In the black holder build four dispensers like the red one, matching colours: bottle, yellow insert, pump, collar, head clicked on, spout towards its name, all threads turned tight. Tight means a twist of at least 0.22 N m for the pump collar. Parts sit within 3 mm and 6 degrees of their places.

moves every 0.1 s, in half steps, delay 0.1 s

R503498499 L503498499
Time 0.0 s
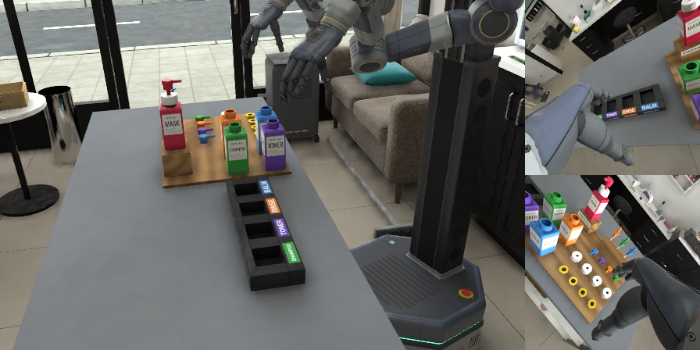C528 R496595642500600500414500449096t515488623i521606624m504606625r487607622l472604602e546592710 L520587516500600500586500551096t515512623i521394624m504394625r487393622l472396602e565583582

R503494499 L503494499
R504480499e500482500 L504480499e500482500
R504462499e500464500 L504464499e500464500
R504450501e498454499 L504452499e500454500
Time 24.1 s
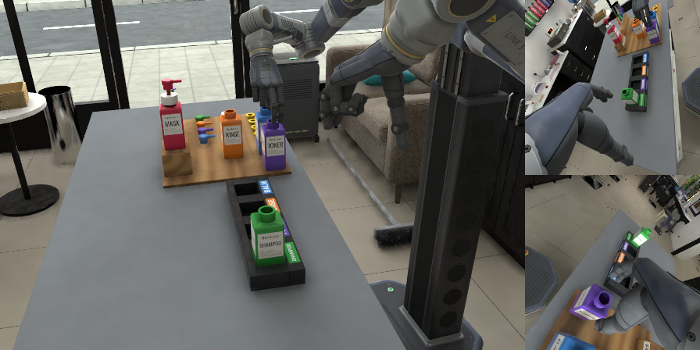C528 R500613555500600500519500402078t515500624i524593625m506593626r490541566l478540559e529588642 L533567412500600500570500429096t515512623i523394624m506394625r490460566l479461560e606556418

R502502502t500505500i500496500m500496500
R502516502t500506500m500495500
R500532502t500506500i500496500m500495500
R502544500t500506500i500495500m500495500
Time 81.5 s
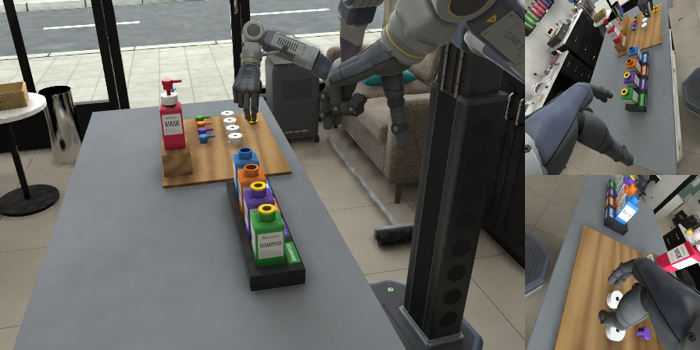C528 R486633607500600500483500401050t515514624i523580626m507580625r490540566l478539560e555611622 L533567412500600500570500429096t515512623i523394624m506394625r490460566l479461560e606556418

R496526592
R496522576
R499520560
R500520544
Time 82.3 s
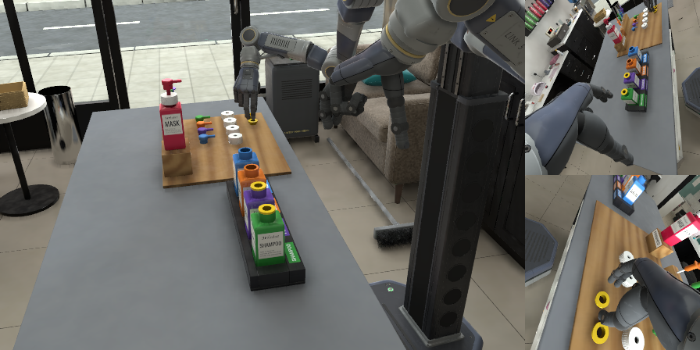C528 R484642634500600499484499401050t515514624i523580626m507580625r490540566l478539560e553605633 L532567413500600500570500429096t515512623i523394624m506394625r490460566l479461560e606556418

hold
hold
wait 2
R502500498
hold
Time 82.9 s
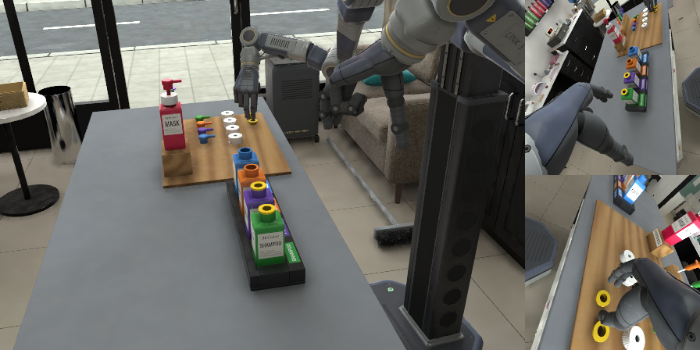C528 R484642634500600500484500401050t515514624i523580626m507580625r490540566l478539560e553605633 L532567413500600500570500429096t515512623i523394624m506394625r490460566l479461560e606556418

hold
hold
R502510502t500508500i500492500m500492500
R500522502t500512500i500488500m500488500
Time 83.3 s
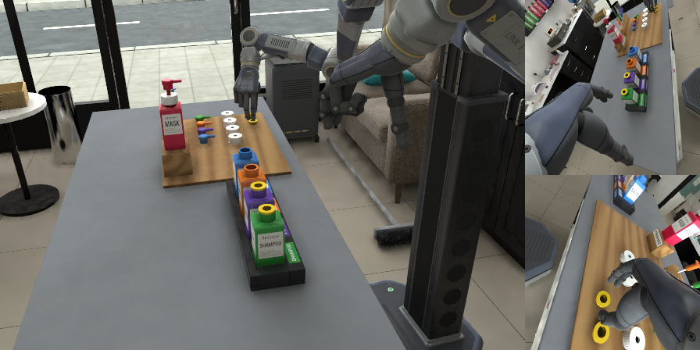C528 R484643634500600500484500401050t515514624i523579626m507579625r490540566l478539560e553605633 L532567413500600500570500429096t515512623i523394624m506394625r490460566l479461560e606556418

R500528500t500511500i500488500m500488500
R502524500t500509500i500494500m500495500
R502514500t500503500i500496500m500496500
R502506500t500499500m500499500
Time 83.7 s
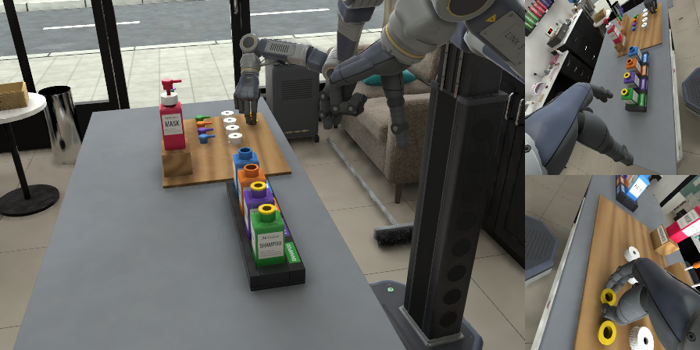C528 R484648634500600500484499401026t515526625i523567626m507568625r490540566l478539560e553606632 L532567413500600500570500429096t515512623i523394624m506394625r490460566l479461560e606556418

Rt500503499i500496499m500497499r500500499l501501499
Rt501509497i500496498m499496498r500500497l501500497
Rt501511497i500496498m499495498l501500497
Rt501511498i499495499m500494499r500500497l501500497
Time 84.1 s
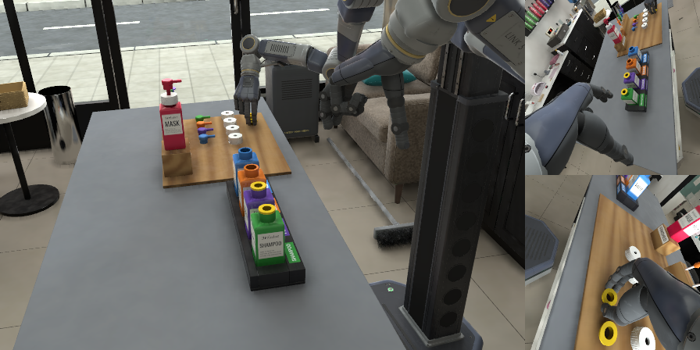C528 R484649633500600500484500401023t515527624i524565625m506566625r490540564l479539558e554606631 L532567413500600500570500429096t515512623i523394624m506394625r490460566l479461560e606556418

Rr500500497l501500497
Rr500500497
Rr500500497l500500498
hold
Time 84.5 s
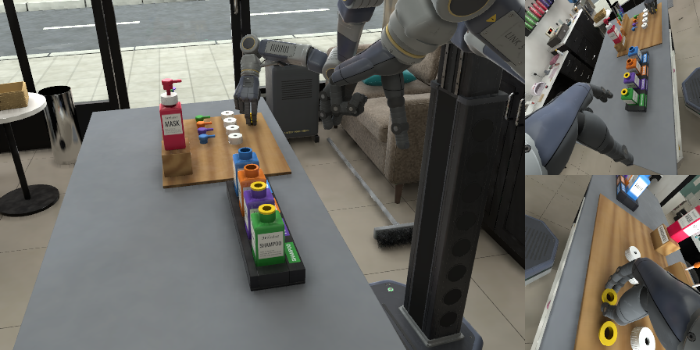C528 R484648633500600500484500401023t516527624i523564625m507566625r490540560l479539554e554606631 L533567413500600500570500429096t515512623i523394624m506394625r490460566l479461560e606556418

Rt500510497r500501497l500501498
hold
hold
R502488500r499501499l500501499
R500476494
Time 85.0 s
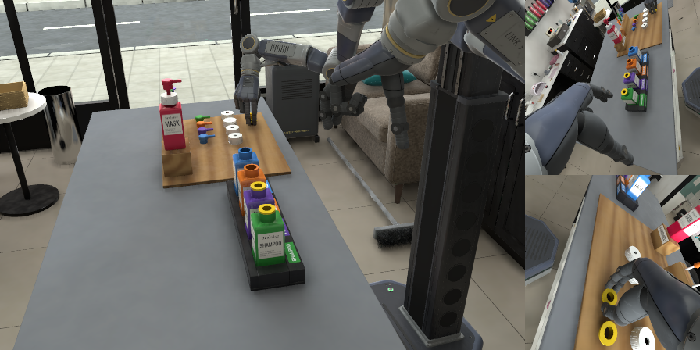C528 R484648633500600500484500401023t515527624i523564625m507566625r491541557l479540552e554606631 L533567413500600500570500429096t515512623i523394624m506394625r490460566l479461560e606556418

R501464478e504500502
R504460456m500494498r500502499l500501499
R505462428
R504466408500500502500
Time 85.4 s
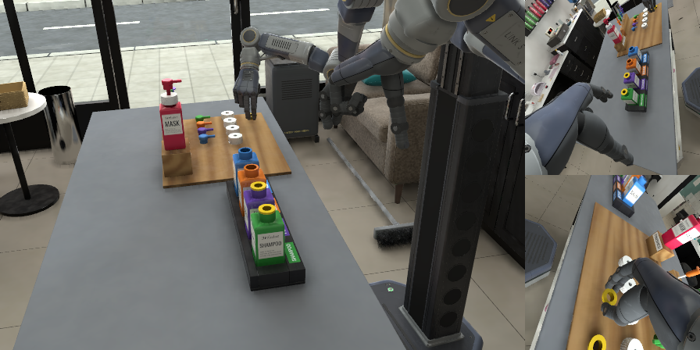C528 R484641627499600500484500401023t515527624i523564625m507566626r490542556l478542551e554606631 L532567413500600500570500429096t515512623i523394624m506394625r490460566l479461560e606556418

R505470400
R505470400500502504500
R505470400500502504500e506516462
R505470400500502506500e503512468
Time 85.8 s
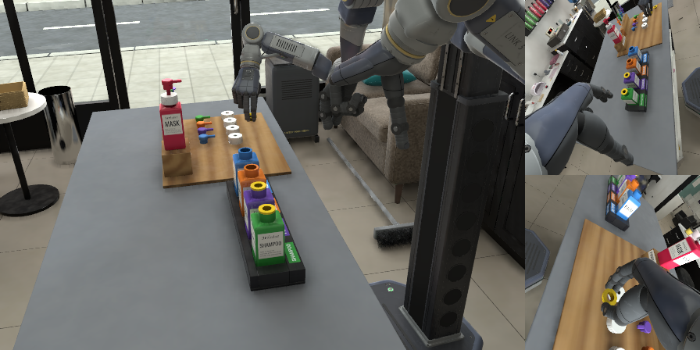C528 R485634604497600501483500401023t515527624i523564625m507566626r490543556l478542551e556611622 L532567412500600500570500429096t515512623i523394624m506394625r490460566l479461560e606556418

R507470400500502506500
R507470400500502506500
R505470400502502506500
R505472402502502508500
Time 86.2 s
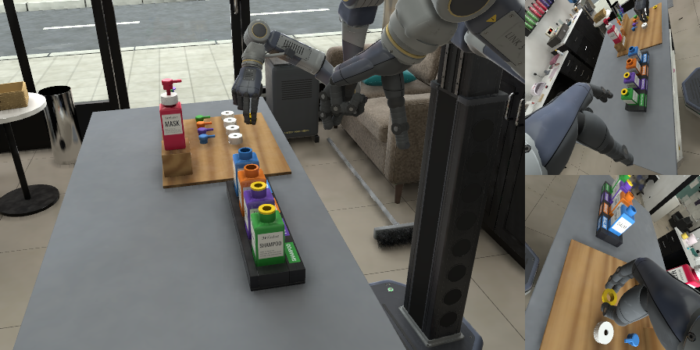C528 R486627582493600502482500402023t515527624i523564625m507566626r490543556l478542551e556614615 L533567412500600500570500429096t515512623i523394624m506394625r490460566l479461560e606556418

R505472402500502508500
R505470402500502508500
R505470402500502508500e455490510
R507470402500502508500
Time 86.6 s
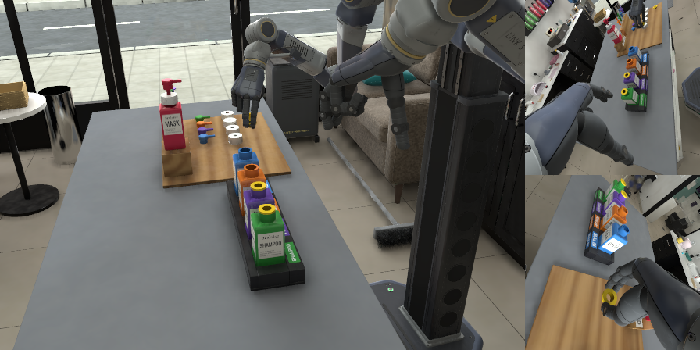C528 R486621560488599503480501402023t515527624i523564625m507566626r490543556l478542551e551614612 L533567412500600500570500429096t515512623i523394624m506394625r490460566l479461560e606556418

R507470402500502508500
R505470402500502508500
R505470402500502508500
R505470400500502506500
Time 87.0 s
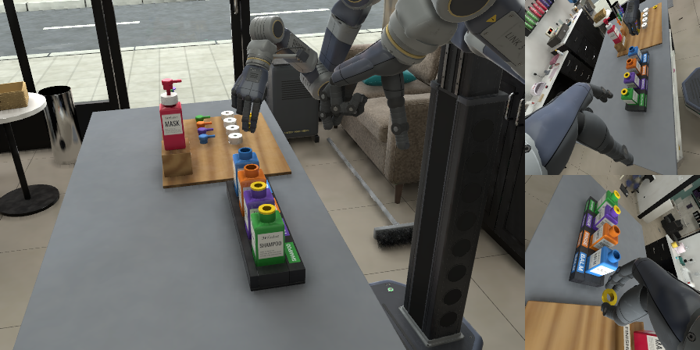C528 R487614538482598504479500402023t515527624i523564625m507566626r490543556l478542551e536610613 L533567412500600500570500429096t515512623i523394624m506394625r490460566l479461560e606556418

R505476400500502506500i500496499m499493497
R505482398500502506500
R505492398
R507500400500500504500e449468436
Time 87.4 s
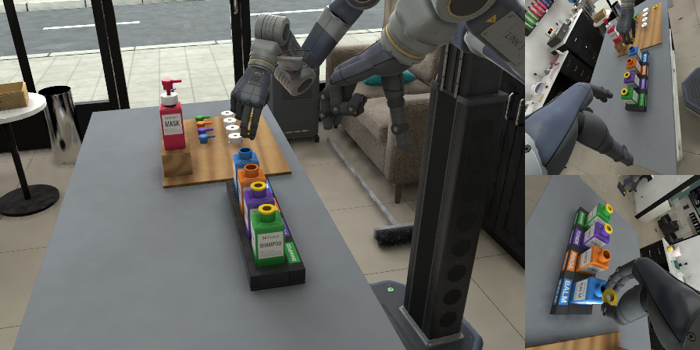C528 R487610518479598505478500403023t515527624i524564625m506566625r490543556l478542551e518603603 L532567412500600500570500429096t515512623i523394624m506394625r490460566l479461560e606556418

R504506412e463472440
R504506424498500504500e474478447
R503506442
R502508458
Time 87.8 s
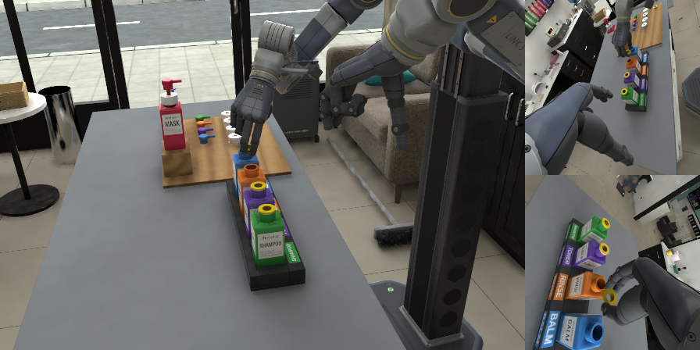C528 R488611496476597505478500403023t515527624i524564625m506565625r490543556l478542551e509597589 L533567412500600500570500429096t515512623i523394624m506394625r490460566l479461560e607556418

R501506474
R501504484
R500502494
hold
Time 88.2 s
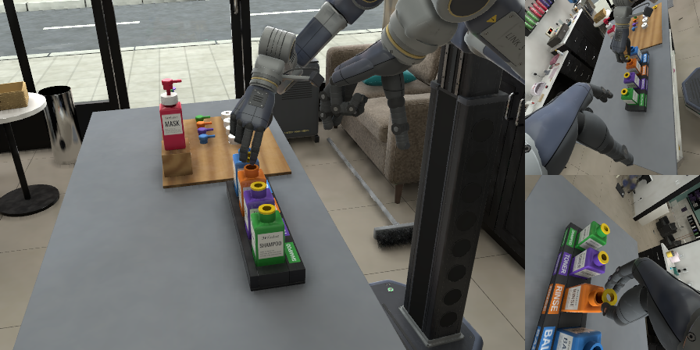C528 R488612490476597505477500403023t515527624i524564625m506565625r490543556l478542551e507595584 L533567412500600500570500429096t515512623i523394624m506394625r490460566l479461560e607556418

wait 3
R502500504
hold
R502498504
hold
hold
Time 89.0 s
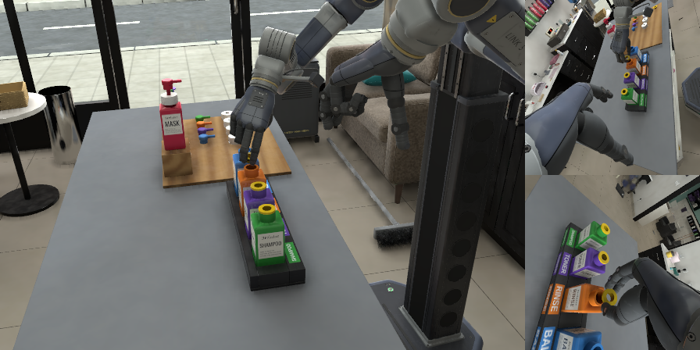C528 R488612490476597505478499403023t515527624i524564625m506565625r490543556l478542551e507595584 L533567412500600500570500429096t515512623i523394624m506394625r490460566l479461560e607556418

R502506502500500502500
R504512502t499510498i499496499
R504512504500500502500
R502510504
R502508502
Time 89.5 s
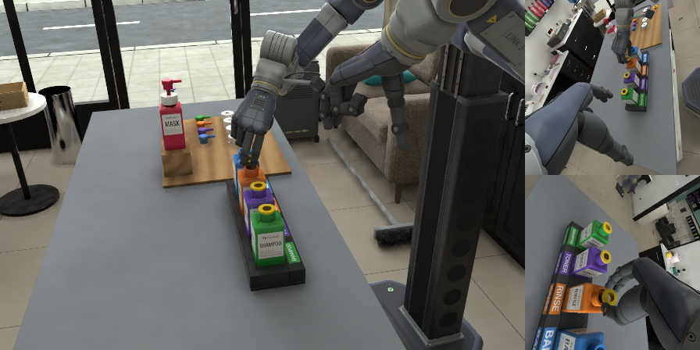C528 R488614490475597505478499403023t515526624i524564625m506565625r490543556l478542551e508596584 L533567412500600500570500429096t515512623i523394624m506394625r490460566l479461560e607556418

R502506502
R504502502
R506500500
R508498500498500498500
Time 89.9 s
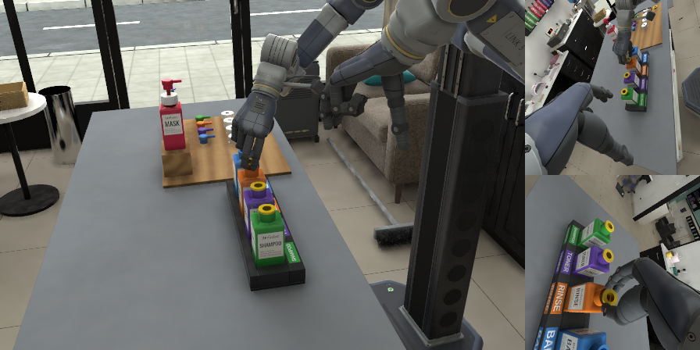C528 R489616490475597505478499403023t515526624i524564625m506565625r490543556l478542551e509597585 L533567412500600500570500429096t515512623i523394624m506394625r490460566l479461560e607556418

R508500500498500496500
R502500502497500488500
R498500504495500482500
R494500506495500478500
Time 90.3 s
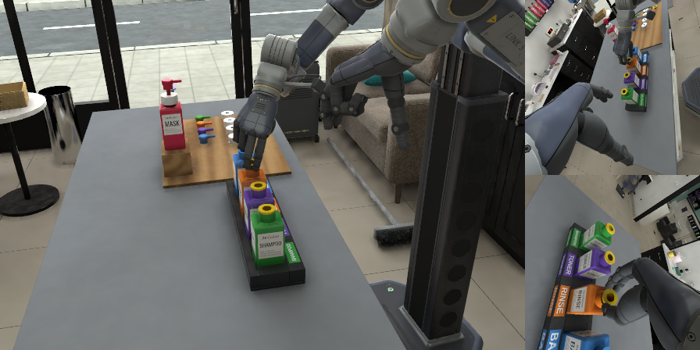C528 R490616490479598504478499403023t515526624i524564625m506565625r490543556l478542551e510597585 L533567412500600500570500429096t515512623i523394624m506394625r490460566l479461560e607556418

R496502504495500478500
R496500504
R500500504498502496500
hold
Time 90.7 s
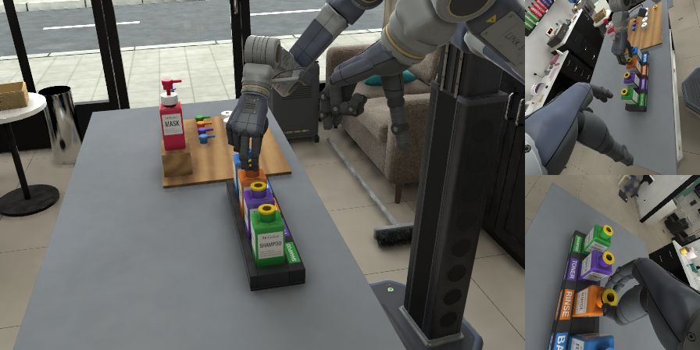C528 R489616490493600500477499403023t514526624i524563625m506565625r490543556l478542551e509598585 L532567412500600500570500429096t515512623i523394624m506394625r490460566l479461560e607556418

hold
Rt501508498i499498499m500496498
R502498502t500503500i500499500m500498500
R502496502t500499500i500501500m500501500
R502494502t500498500i500502500m500502500
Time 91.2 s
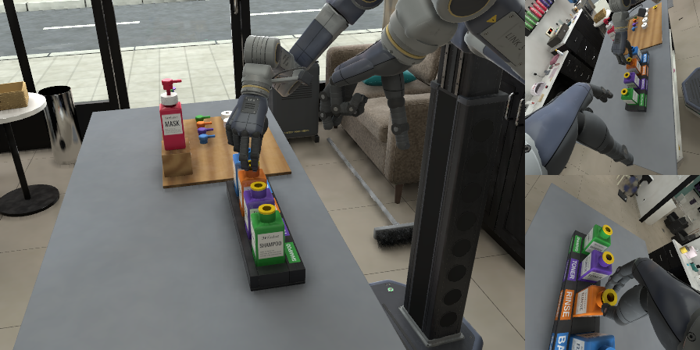C528 R489616490493600500477499403024t515526624i524564625m506566625r490543556l478542551e510598585 L533567412500600500570500429096t515512623i523394624m506394625r490460566l479461560e607556418

R500486502500498492500t500497500i500503500m500503500
R500478506499498486500t500496500i500504500m500504500
R501480518498500490500t500492500i500511500m500509500r500498504l500498504
R502488532r500499504l500499503
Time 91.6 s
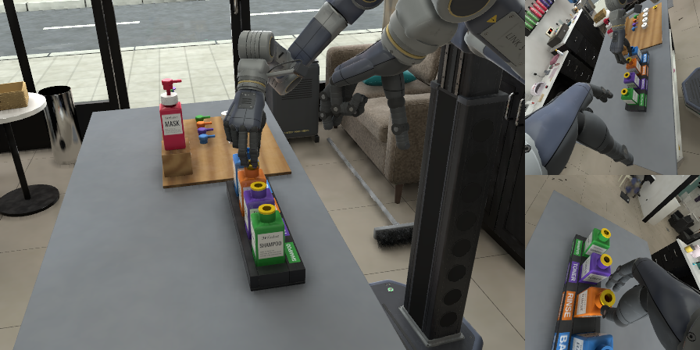C528 R489613491499600500477500403032t514522624i524568625m506570625r490543556l478542551e508596585 L533567412500600500570500429096t515512623i523394624m506394625r490460566l479461560e607556418

R504494538r500498507l501498505
R506500534l500500503
R503506520t501500500r500499505l500500503
R502512508r500500502l500500502
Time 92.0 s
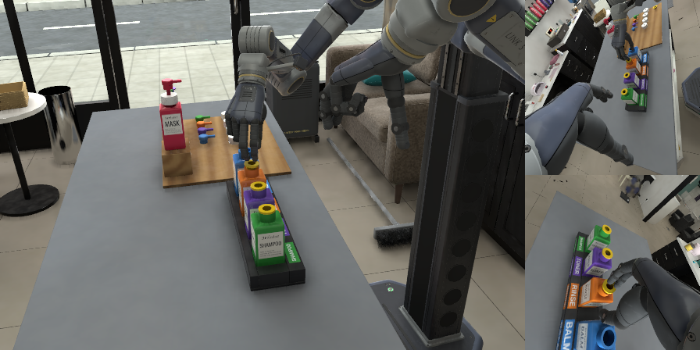C528 R490613498500600500477500403045t514516624i524577625m506577625r490540563l478540556e510598589 L533567413500600500570500429096t515512623i523394624m506394625r490460566l479461560e607556418

R502516502r500500502
R502520502l501500501e504502506
R500518504l501500501
R500516506m501501501
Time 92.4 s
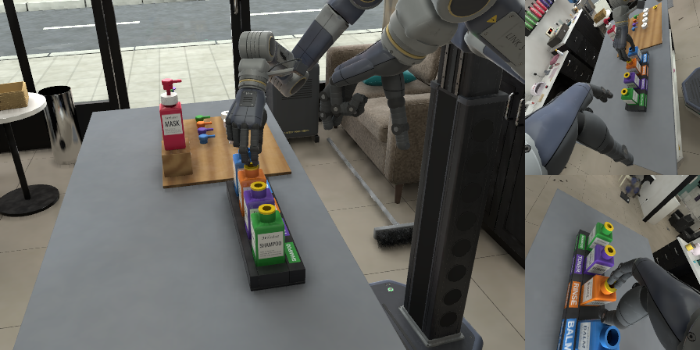C528 R490616498500600499477499403044t515516624i524576625m506576625r490540566l479540558e512600590 L533567412500600500570500429096t515512623i523394624m506394625r490460566l479461560e607556418

R500518506i500501501m501502501l500499501
hold
Rm500502501
hold
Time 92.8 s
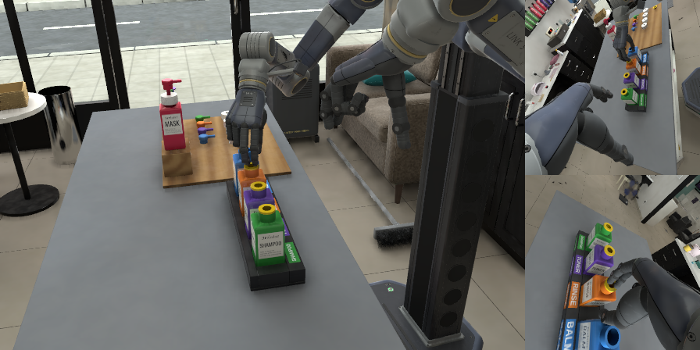C528 R490616498499600497477497403045t515516624i524577625m507577625r490540566l479539559e512600591 L533567413500600500570500429096t515512623i523394624m506394625r490460566l479461560e606556418

R502514504t500498500i500504501m500504501
R502504504m500505501
R502492504i500504500m500505501
R500482504i499504500m500504501
R501472512i500501500m500501500
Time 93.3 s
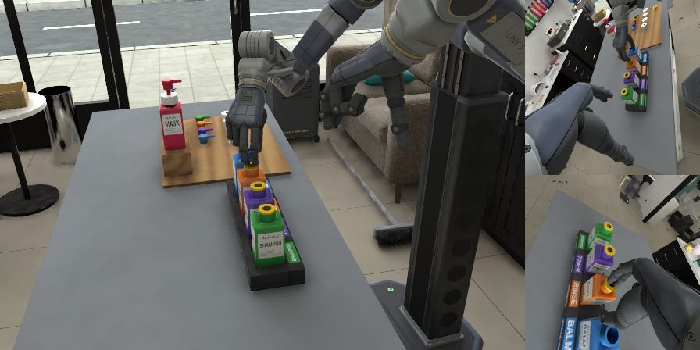C528 R490615498500600499477499403050t515515624i524580626m506580626r490540566l479539559e511600591 L532567412500600500570500429096t515512623i523394624m506394625r490460566l479461560e606556418

R502470534i500499500m500498499
R499474560
R496486586
R495498602i500499500
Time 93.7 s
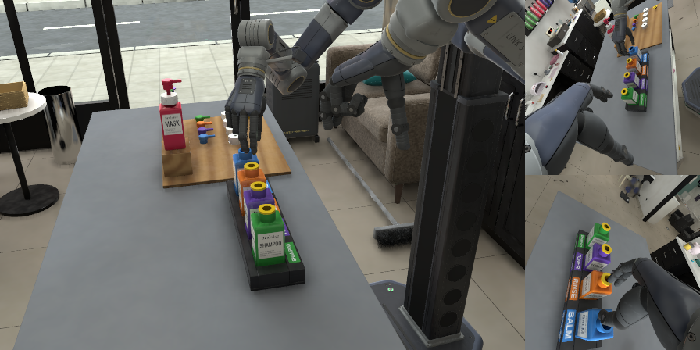C528 R489610505500600500477500403050t515515624i524580626m506580625r490540566l479539559e511599594 L533567412500600500570500429096t515512623i523394624m506394625r490460566l479461560e607556418

R497506608
R497512610502498500500e555526557
R497518610e562524551
R495524608
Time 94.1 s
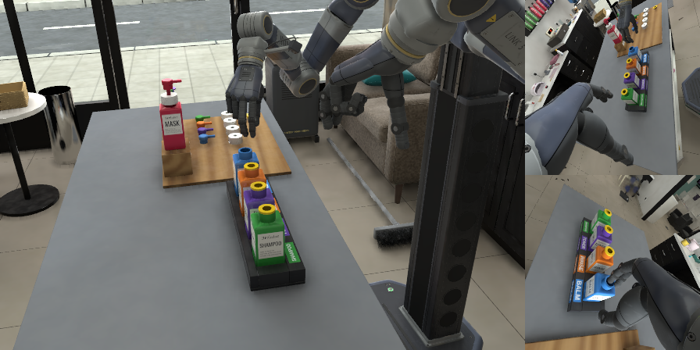C528 R488610527499600500477499403050t515515624i524579626m506580625r490540566l479539559e523606606 L533567412500600500570500429096t515512623i523394624m506394625r490460566l479461560e607556418

R495526608500498498500
R495526608500496498500
R495526608
R495528608502498500500
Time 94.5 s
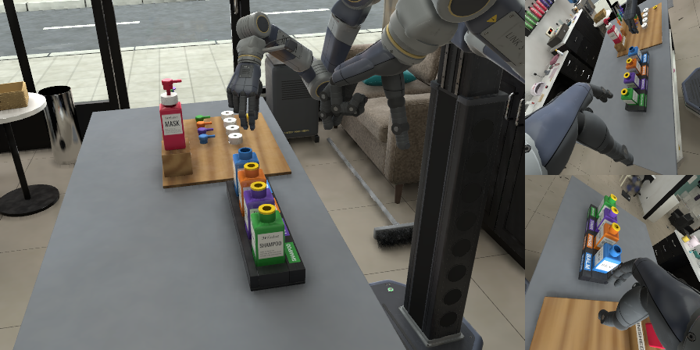C528 R487616550500600499479499402050t515515624i524579626m506580625r490540566l479539559e538611613 L533567412500600500570500429096t515512623i523394624m506394625r490460566l479461560e607556418

R497528608502498500500
R495528608
R495526608502498500500e521500519
R495526608500496500500e515496525
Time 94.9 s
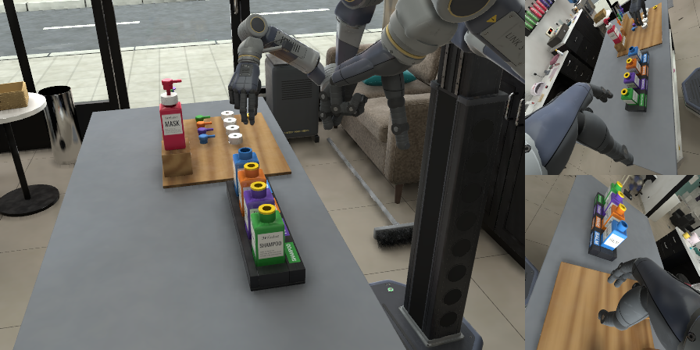C528 R486622574500600500480500402050t515515624i524579626m506580625r490540566l479539559e549614613 L533567412500600500570500429096t515512623i523394624m506394625r490460566l479461560e606556418

R495526608e511492525
R495526606e507488528
R497526606502498500500e508482544
R495526608502498500500e504478550
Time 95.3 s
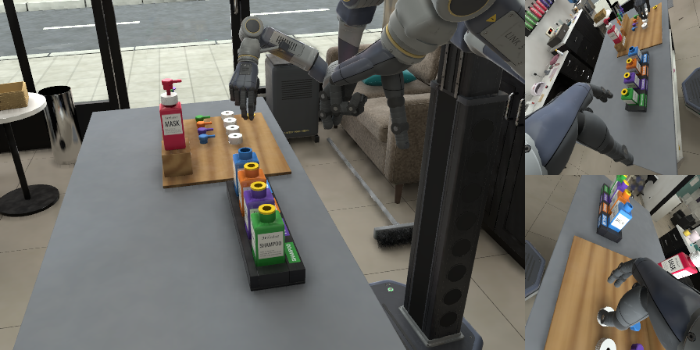C528 R484628597500600499482499402050t515515624i524579626m506580625r490540566l479539559e552612618 L532567412500600500570500429096t515512623i523394624m506394625r490460566l479461560e606556418

R495526608e500478546
R495526606500498500500
R497526606
R497524602
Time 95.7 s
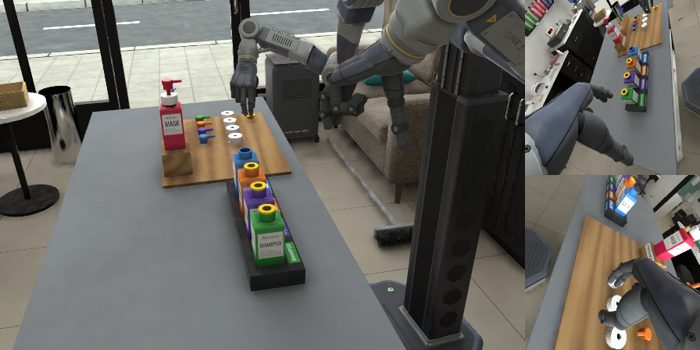C528 R483633620500600499483499401050t515515624i524579626m506580625r490540566l479539559e552608628 L533567413500600500570500429096t515512623i523394624m506394625r490460566l479461560e606556418

R496522592502500500500
R496520580
R499520562
R500518544
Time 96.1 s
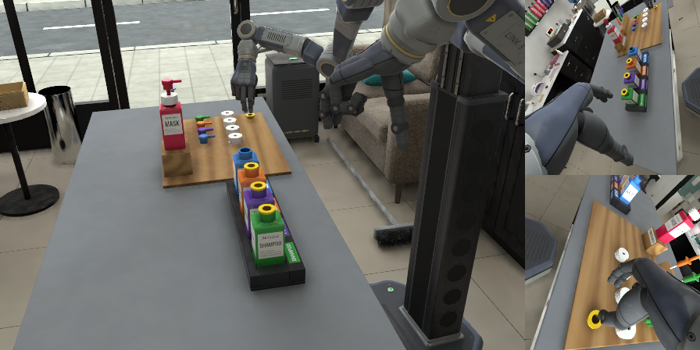C528 R482639640500600499483499401050t515515624i524579626m506580625r490540566l479539559e550602636 L532567413500600500570500429096t515512623i523394624m506394625r490460566l479461560e606556418

R499514528
R499510516
R502506508
hold
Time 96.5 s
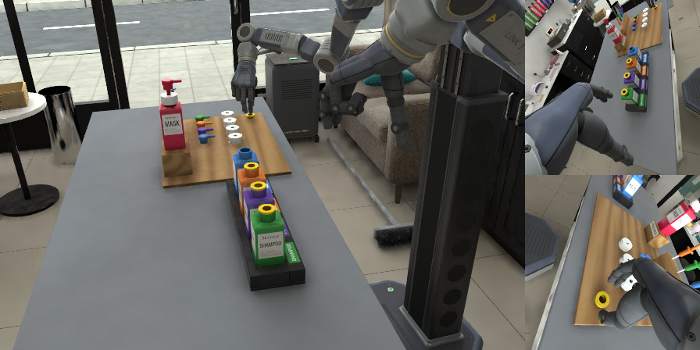C528 R482642647500600500484500401050t515515624i524579626m506580625r490540566l479539559e548599639 L532567413500600500570500429096t515512623i523394624m506394625r490460566l479461560e606556418

hold
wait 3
R502500498
R502500496
hold
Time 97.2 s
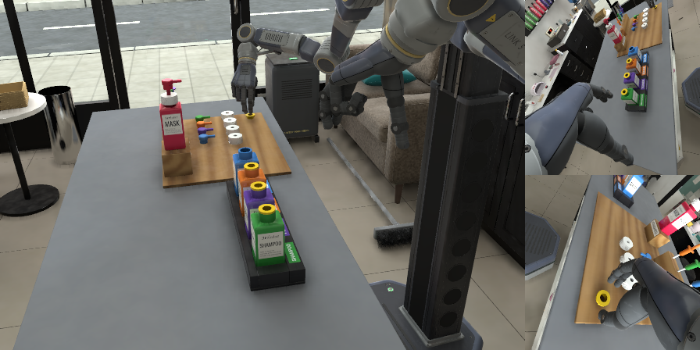C528 R482642647500600500483500401050t515515624i524579626m506580625r490540566l479539559e548600639 L532567413500600500570500429096t515512623i523394624m506394625r490460566l479461560e606556418

hold
hold
R500510502t500508500i500491500m500492500
R500522502t500512500i500488500m500488500
